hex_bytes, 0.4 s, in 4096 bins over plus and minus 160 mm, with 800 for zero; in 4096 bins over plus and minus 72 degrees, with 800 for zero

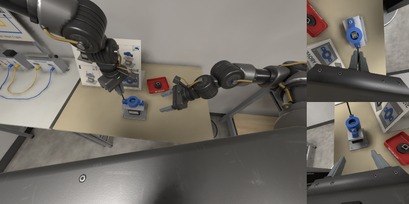R 49 473 282, -73 68 8, 11 0 99, 78. L -152 411 303, 0 100 0, -57 0 -82, 5. Base. Head -8 59. Camera 1466, 0 86 52, 100 0 0

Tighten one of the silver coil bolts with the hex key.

8008008008008008004AB7FE7FE8017FD807BFCFFF800800800800800
